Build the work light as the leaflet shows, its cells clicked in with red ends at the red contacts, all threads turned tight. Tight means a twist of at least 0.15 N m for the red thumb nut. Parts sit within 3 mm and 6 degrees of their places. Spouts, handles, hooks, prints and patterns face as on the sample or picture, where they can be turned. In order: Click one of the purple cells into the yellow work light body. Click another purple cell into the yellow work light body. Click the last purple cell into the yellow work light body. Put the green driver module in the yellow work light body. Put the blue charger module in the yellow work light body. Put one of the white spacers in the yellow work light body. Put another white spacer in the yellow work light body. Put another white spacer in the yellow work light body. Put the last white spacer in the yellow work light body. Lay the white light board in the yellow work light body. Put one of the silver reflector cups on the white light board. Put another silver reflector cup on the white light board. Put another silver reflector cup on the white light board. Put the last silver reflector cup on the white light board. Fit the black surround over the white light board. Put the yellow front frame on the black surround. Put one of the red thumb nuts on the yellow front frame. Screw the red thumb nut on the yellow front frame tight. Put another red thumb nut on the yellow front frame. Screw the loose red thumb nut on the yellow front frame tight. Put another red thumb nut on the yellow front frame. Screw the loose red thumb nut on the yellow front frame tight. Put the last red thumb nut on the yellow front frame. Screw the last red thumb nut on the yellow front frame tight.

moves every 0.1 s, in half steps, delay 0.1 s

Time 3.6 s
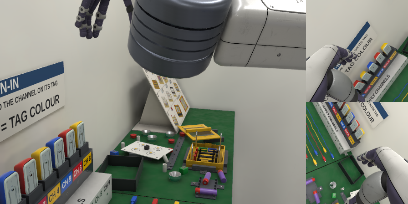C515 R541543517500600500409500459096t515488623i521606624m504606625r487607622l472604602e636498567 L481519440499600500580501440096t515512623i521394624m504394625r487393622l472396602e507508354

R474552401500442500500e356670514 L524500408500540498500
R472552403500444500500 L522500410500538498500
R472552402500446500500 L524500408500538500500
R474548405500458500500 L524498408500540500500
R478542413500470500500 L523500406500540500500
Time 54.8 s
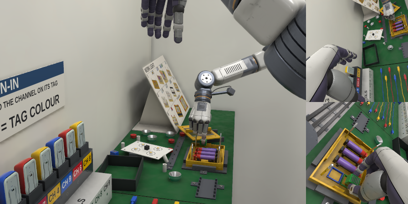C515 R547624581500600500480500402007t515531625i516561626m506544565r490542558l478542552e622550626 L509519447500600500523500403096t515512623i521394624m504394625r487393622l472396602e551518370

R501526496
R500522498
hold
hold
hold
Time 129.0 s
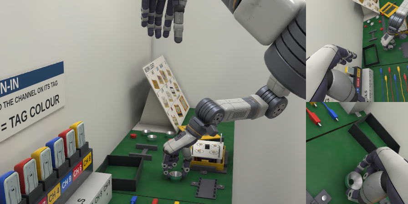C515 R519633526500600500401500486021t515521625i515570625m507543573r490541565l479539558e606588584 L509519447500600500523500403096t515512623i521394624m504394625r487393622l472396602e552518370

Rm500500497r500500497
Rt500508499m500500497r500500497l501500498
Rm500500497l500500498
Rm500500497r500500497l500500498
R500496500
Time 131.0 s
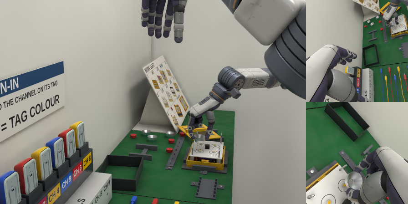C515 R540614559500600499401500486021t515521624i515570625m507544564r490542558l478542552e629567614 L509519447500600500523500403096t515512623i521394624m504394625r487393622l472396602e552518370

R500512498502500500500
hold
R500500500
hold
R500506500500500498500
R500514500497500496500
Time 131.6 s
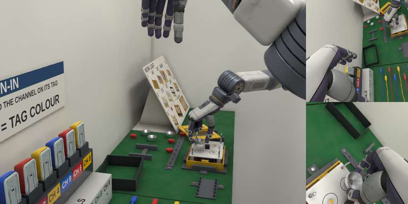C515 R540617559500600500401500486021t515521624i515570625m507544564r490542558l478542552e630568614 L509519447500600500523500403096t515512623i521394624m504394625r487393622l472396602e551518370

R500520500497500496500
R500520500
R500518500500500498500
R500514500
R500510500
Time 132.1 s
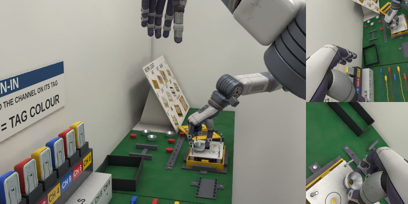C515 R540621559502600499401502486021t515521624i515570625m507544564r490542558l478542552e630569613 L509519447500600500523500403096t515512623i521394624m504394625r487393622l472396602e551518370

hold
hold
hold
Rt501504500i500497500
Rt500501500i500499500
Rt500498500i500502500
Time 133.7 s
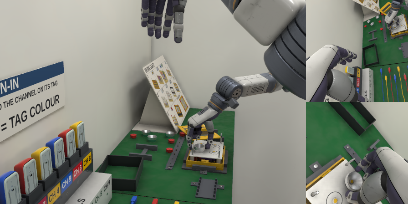C515 R540622559503600499401502486028t515517625i515576625m507543573r490541563l478540557e630569613 L509519447500600500523500403096t515512623i521394624m504394625r487393622l472396602e551518370

R500496500t500499500i500502500r500500502l501500501
R500480500r500499502l501499502
R495462505i500502500l501499501
R477460529
R457472555l500499500
R441492576500500502500
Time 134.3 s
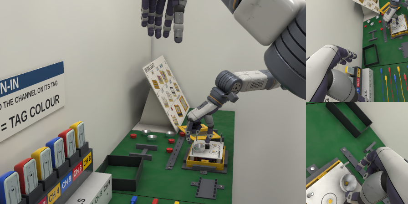C515 R539617561502600499401502486030t515516625i515578625m507543574r490540566l479539559e629567615 L509519447500600500523500403096t515512623i521394624m504394625r487393622l472396602e551518370

R434508583
R431516590
R433518588500500502500
R433518588
R434518585
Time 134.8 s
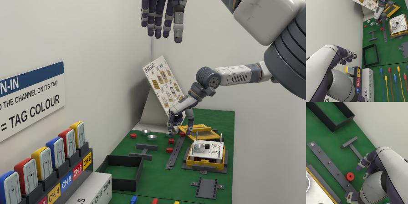C515 R523618582502600499401501486030t515516625i515578625m507543574r490540566l478539559e622562618 L509519447500600500523500403096t515512623i521394624m504394625r487393622l472396602e551518370

R433518588502500502500
R434518585
R436516581
R440516574500502502500
R456512557
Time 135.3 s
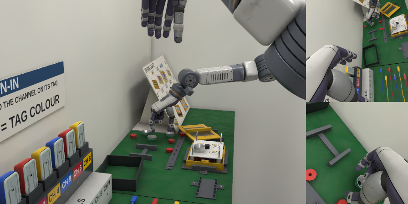C515 R506622603501600500401501485030t515516625i515578625m507543574r490540566l478539559e610562617 L509519447500600500523500403096t515512623i521394624m504394625r487393622l472396602e551518370

R471508540
R485504519502500502500
R495500507
hold
hold
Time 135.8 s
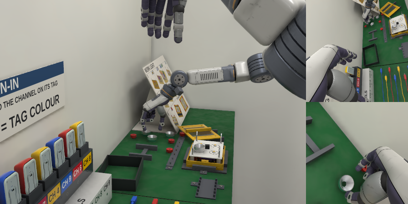C515 R499624612500600500401500486030t515516625i515578625m507543574r490540566l478539559e603562615 L509519447500600500523500403096t515512623i521394624m504394625r487393622l472396602e551518370

hold
R500514500
R502528500
R502536500
R500534500
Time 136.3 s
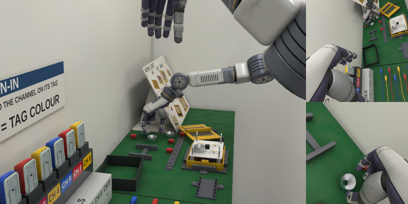C515 R500628612500600500401500486030t515516625i515578625m507543574r490540566l478539559e603563614 L509519447500600500523500403096t515512623i521394624m504394625r487393622l472396602e551518370

R500532500
R500526500
hold
hold
R500500500
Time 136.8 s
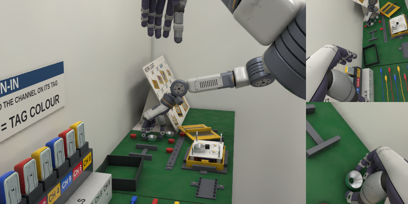C515 R499633612500600500401500486030t515516625i515578625m507543574r490540566l478539559e602566612 L509519447500600500523500403096t515512623i521394624m504394625r487393622l472396602e551518370

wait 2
Rt500506500i500495500
hold
Ri500495500
Rt500505500i500495500
Rt500505500i500495500
Rt500502499i500498499
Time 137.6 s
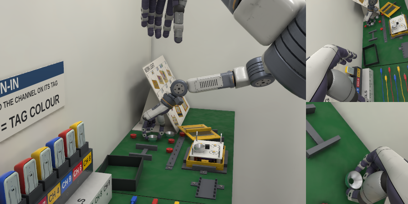C515 R499634612500600500401500486022t515521625i515573625m507543574r490540566l478539559e602566612 L509519447500600500523500403096t515512623i521394624m504394625r487393622l472396602e551518370

Rt501506498i501494498m500500498r500500498l501501499
Rt501507498i501493498m500500497r500500497l501501497
Ri501493499m500500497r500500497
Rt500507499m500500497r500500497l500500498
Rm500500497r500500497l500500498
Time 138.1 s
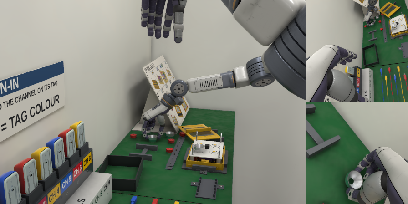C515 R499634612500600500401500486020t515522624i515572625m507543571r490540563l479540557e602566612 L509519447500600500523500403096t515512623i521394624m504394625r487393622l472396602e551518370

Rm500500497r500500497l500500498
hold
R500496500m500500497r500501498l500501498
R500478500
R504454497
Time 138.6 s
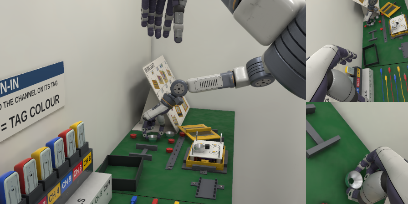C515 R499633612500600500401500486020t515523624i515572625m507544567r490540559l479540554e603566612 L509519447500600500523500403096t515512623i521394624m504394625r487393622l472396602e551518370

R519430482m500501499r499501499l500501499e528470531
R541422466498500500500
R565434447
R583450434
R588460427
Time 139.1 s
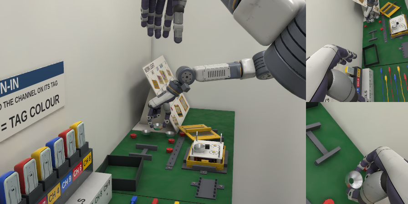C515 R507618606499600500401499486021t515523624i515572625m507544565r490542558l478542552e612559619 L509519447500600500523500403096t515512623i521394624m504394625r487393622l472396602e551518370

R588464427
R590464424498498498500
R590464424
R590464424
R589474429
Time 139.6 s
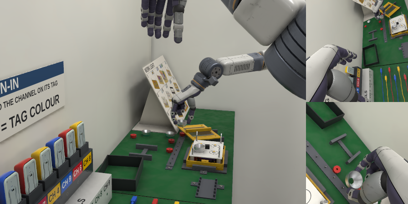C515 R529608587499600500401499486021t515523624i515572625m507544565r490542558l478542552e628550625 L509519447500600500523500403096t515512623i521394624m504394625r487393622l472396602e551518370

R569512443
R546552461
R523564480
R507552495
R500530500
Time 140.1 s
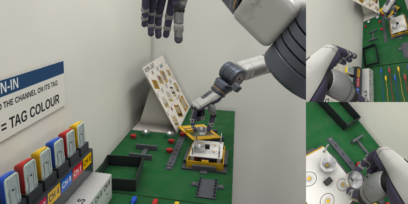C515 R544613575500600499401500485021t515523624i515572625m507544565r490542558l478542552e636550625 L509519447500600500523500403096t515512623i521394624m504394625r487393622l472396602e551518370

hold
hold
hold
R500510502
R501520504
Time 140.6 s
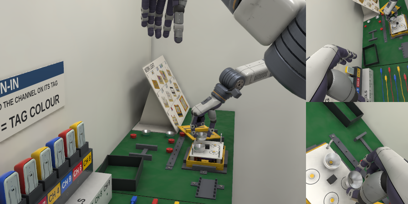C515 R544617575500600499401500485021t515523624i515572625m507544565r490542558l478542552e637552624 L509519447500600500523500403096t515512623i521394624m504394625r487393622l472396602e551518370

R500522502
R500518500
R500516500
R500514500
R500508500
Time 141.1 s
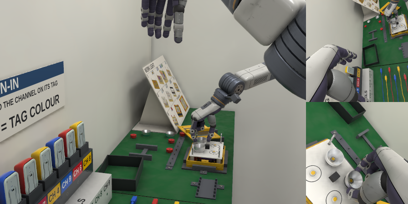C515 R544622575500600499401500485021t515523624i515572625m507544565r490542558l478542552e637554622 L509519447500600500523500403096t515512623i521394624m504394625r487393622l472396602e551518370

hold
hold
Rt500505499i501495499
Rt500502500i500498500
Rt500499500i500501500
Rt500497500i500503500
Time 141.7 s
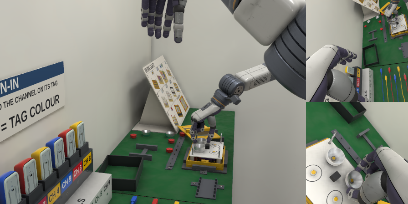C515 R544623575500600499401500485022t515522624i515573625m507544565r490542558l478542552e637555622 L509519447500600500523500403096t515512623i521394624m504394625r487393622l472396602e551518370

Rt500497500i500503500
hold
Rt500498500m500499504r500499503l501498502
Rt500498500m500500506r500499504l500498503
Rm500499507l500499502
Rm499500505r500500502l500500502
Rm499500503r500500502
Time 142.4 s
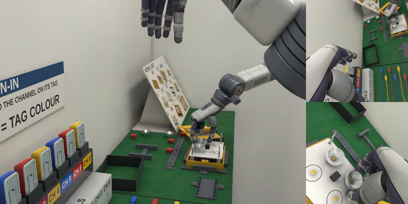C515 R544623575500600499401500485027t515518624i515576625m507544570r490541561l478540555e637555622 L509519447500600500523500403096t515512623i521394624m504394625r487393622l472396602e551518370

Rm500500502l501500502
R500490500t500498500i500503500r500500502
R500472500m500500501r500500502l500500502
R497446505t500498500i500502500r500500502l500500502
R494424509504502501500r500500502
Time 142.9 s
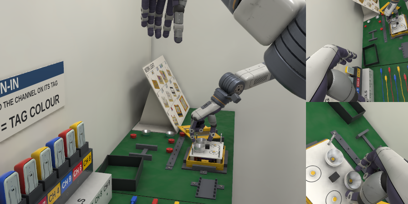C515 R544620575500600499401500485029t515516624i515578625m506543574r490540564l478540558e637554623 L509519447500600500523500403096t515512623i521394624m504394625r487393622l472396602e551518370

R483432528513510502500
R467466553525522502500l501499501
R455506573535530500500
R448528583538532499500
R447536585538532497500
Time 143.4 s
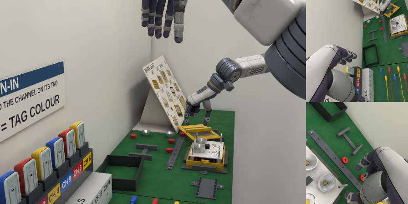C515 R539609585500599514400500498030t515515624i515578625m506544574r490540566l479539560e633553624 L509519447500600500523500403096t515512623i521394624m504394625r487393622l472396602e551518370

R449538585538532497500
R449540585538532495500e440552464
R447542585537532493500e430546462
R446538581533528492500
R449536579529522491500
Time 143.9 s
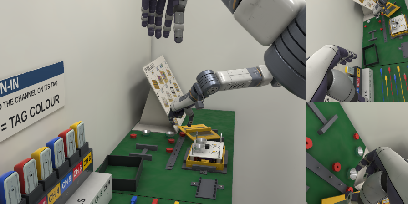C515 R526618608512590543403500526030t515515624i515578625m506544574r490540566l479539560e620567615 L509519447500600500523500403096t515512623i521394624m504394625r487393622l472396602e551518370

R459530566519514492500
R472524548511508496500
R485514529
R494506513
hold
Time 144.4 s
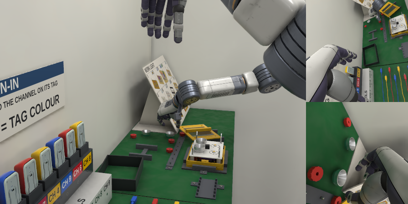C515 R517624623522582553407501538030t515515624i515578625m506544574r490540566l479539560e609571610 L509519447500600500523500403096t515512623i521394624m504394625r487393622l472396602e551518370

hold
R500514500
R502528500500500502500
R502536500
R502534500
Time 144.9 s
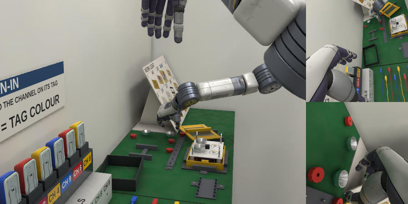C515 R517627623522582553407500537030t515515624i515578625m506544574r490540566l479539560e609572609 L509519447500600500523500403096t515512623i521394624m504394625r487393622l472396602e551518370

R502530500
R500524500
R500514500
hold
R500502500
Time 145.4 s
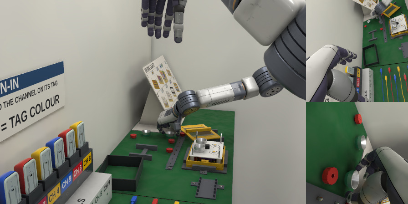C515 R517634623521582553407500537030t515515624i515578625m506544574r490540566l479539560e609574607 L509519447500600500523500403096t515512623i521394624m504394625r487393622l472396602e551518370

hold
hold
Rt500505500i500495500
hold
Rt500505500
Rt500504500i500496500
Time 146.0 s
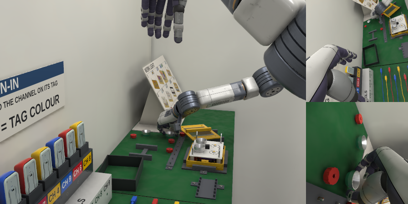C515 R517634623521582553407499537025t515519624i515574625m506544574r490540566l479539560e609574607 L509519447500600500523500403096t515512623i521394624m504394625r487393622l472396602e551518370

Rt500504500i500496500
Rt500504500i500496500
Rt500503499l500500499
Rt501506499i501494499m500500497r500500497l500500498
Rl501500497
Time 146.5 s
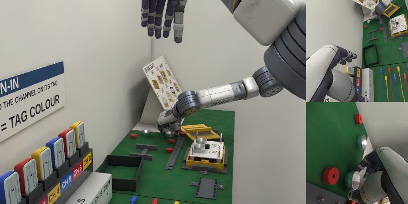C515 R517634623521582553407499537021t515522624i515573626m506543574r490540566l479539559e609574607 L509519447500600500523500403096t515512623i521394624m504394625r487393622l472396602e551518370

Rt500507499i500492499m500500497r500500497
Rm500500497r500500497l501501497
Rm500500497r500500497
Rm500500497r500500497l500500498
R500496500m500500497r500501497l500500498
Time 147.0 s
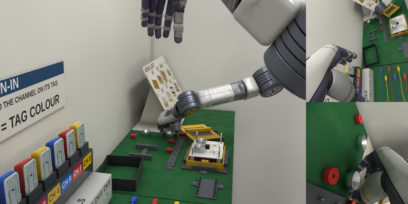C515 R517634623521582553407499537020t515522624i515572626m506544569r490540561l479540555e609574607 L509519447500600500523500403096t515512623i521394624m504394625r487393622l472396602e551518370

R500476500
R500452500m500501497r500501498l500501499
R500420500
R501400496500498500500e504466534
R514400475500490500500r500501499l500501499
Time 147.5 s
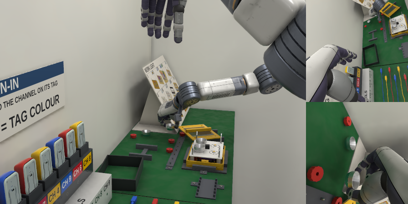C515 R518622623521582554407499537021t515522624i514572626m506545565r490541558l478540553e610572609 L509519447500600500523500403096t515512623i521394624m504394625r487393622l472396602e551518370

R529418448500480500500
R546450420500468498500
R555480402500462498500
R562498393500458498500
R559500391498458500500
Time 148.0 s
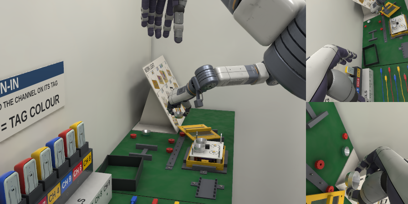C515 R526608606508582557401499514021t515522624i514572626m506545564r490542557l478541552e618565616 L509519447500600500523500403096t515512623i521394624m504394625r487393622l472396602e551518370

R560500393498460500500
R560500393500460498500
R560500393500458498500e525494503
R560500393500458498500e522498500
R560500393500460500500e519506494
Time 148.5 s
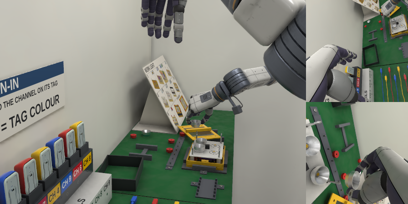C515 R541608579487582556402500478021t515522624i514572626m506545564r490542557l478541552e627563618 L509519447500600500523500403096t515512623i521394624m504394625r487393622l472396602e551518370

R558504396498462500500
R552520407498468498500
R541538427500478498500
R525546457500488500500
R509544484
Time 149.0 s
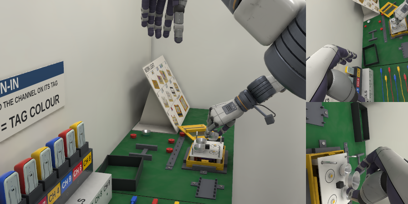C515 R553612557473582551412500453021t515522624i514572626m506545564r490542557l478541552e632568614 L509519447500600500523500403096t515512623i521394624m504394625r487393622l472396602e551518370

R500528498
hold
Rt499507499i502492499
hold
hold
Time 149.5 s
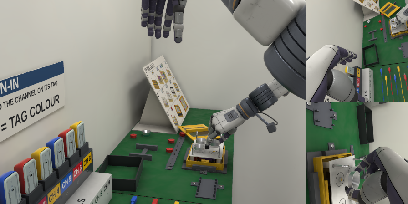C515 R553617556473582550412500452021t514522624i515571626m506545564r490542557l478541552e633570612 L509519447500600500523500403096t515512623i521394624m504394625r487393622l472396602e551518370

R500510502
R502520502
R502522500
R500518500
R500516500
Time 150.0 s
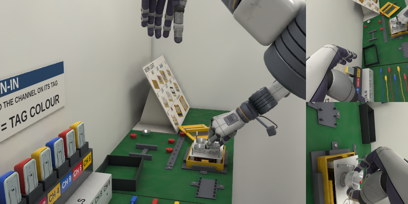C515 R553620556473582550412500452021t514522624i516571626m506545564r490542557l478541552e634570612 L509519447500600500523500403096t515512623i521394624m504394625r487393622l472396602e551518370

R500514500
hold
hold
hold
Rt501506499i500495499
Rt500502500i500498500
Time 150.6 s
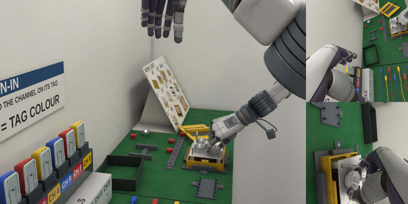C515 R553623556473582550412500452021t514522624i516571626m506545564r490542557l478541552e634570611 L509519447500600500523500403096t515512623i521394624m504394625r487393622l472396602e551518370

Rt500499500i500501500
Rt500497500i501503500
Rt500495500i501505500
Ri500504500
Rt500498500m500499504r500499502l500500502
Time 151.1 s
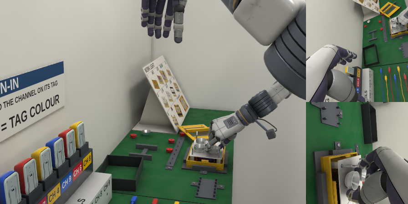C515 R553623556473582550412500452026t514519624i516575626m506545564r490542557l478541552e634570611 L509519447500600500523500403096t515512623i521394624m504394625r487393622l472396602e551518370

Rt501500500m500500506r500499504l500500503
Ri499500500m500499507l500500503
Rm500500505l501498505
Rm500500504r500500502l501498503
Ri500499499m500500502r500500502l501499503
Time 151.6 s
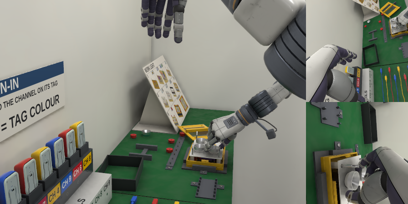C515 R553623556473582550412500452028t514517624i515577626m506543572r490541561l478540556e634570611 L509519447500600500523500403096t515512623i521394624m504394625r487393622l472396602e551518370

Rr500500502
Rr500500502
R500490500t501498500i500502500r500500502l500500501
R500470500
R498442502r500499502
R495416507t500499500
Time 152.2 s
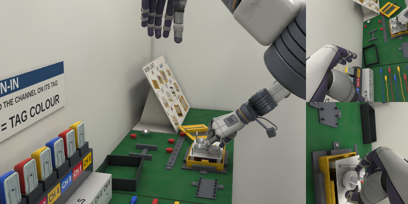C515 R553620556473582550412500452029t515516624i515577625m506544574r490541565l479539559e634570612 L509519447500600500523500403096t515512623i521394624m504394625r487393622l472396602e551518370

R480420524498504498500
R455450551495508497500e468460534
R435486575493510495500
R427510587491512496500
R427522587491514496500
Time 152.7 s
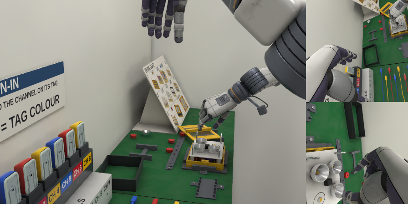C515 R546606565476584549410500456030t515515624i515578625m506544574r490540566l479539560e629562618 L509519447500600500523500403096t515512623i521394624m504394625r487393622l472396602e552518370

R427524587491514496500
R425524587491514498500
R427524587489514498500
R427526587489514498500
R427526587489514498500
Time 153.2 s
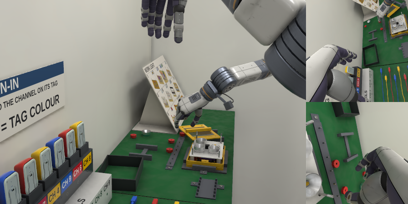C515 R528612586485588544405500467031t515515624i515578625m506544574r490540566l479539560e624557622 L509519447500600500523500403096t515512623i521394624m504394625r487393622l472396602e552518370

R426524585491514498500
R427524587491514498500
R426524585491514498500
R429524586490514500500
R430524584492512499500
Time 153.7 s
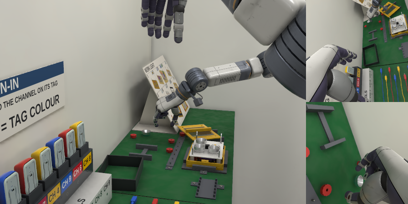C515 R509619608493592538402501479031t515515624i515578625m506544574r490540566l479539560e613558620 L509519447500600500523500403096t515512623i521394624m504394625r487393622l472396602e551518370

R434524581494508499500
R445520565498504500500
R460514546
R476508527
R490502512
